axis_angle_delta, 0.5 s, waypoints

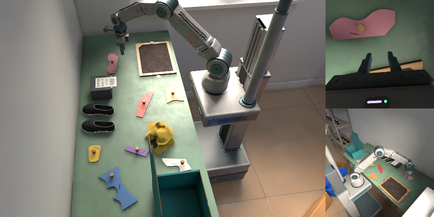R 539 -367 871, 0 0 -100, -18 -98 0, 40. Base. Camera 535 1014 1936, -12 -63 -77, -99 16 1

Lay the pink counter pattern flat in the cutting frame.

position: 6.8 2.9 -2.4; rotation: 0.00 0.00 -1.00 23.8
base: 0.0 0.0 0.0
